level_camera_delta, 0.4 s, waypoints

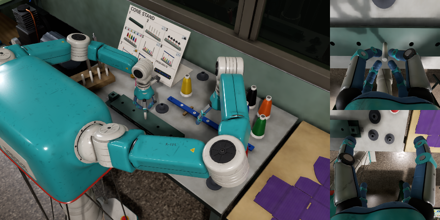R 173 775 692, -1 100 -1, 8 -1 -100, 126, tips 0 -73 123, 72 0 123, 0 72 123, -72 0 123. L -100 1010 985, -1 100 -1, 100 1 6, 23, tips 0 18 123, 17 0 122, 0 -18 123, -18 0 122. Base. Camera 1116, -1 72 69, 100 1 0

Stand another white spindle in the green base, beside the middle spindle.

R500500500i500500500m500500500r500500500 L472466543500502500509t500505500i505500501m500496500r495500500
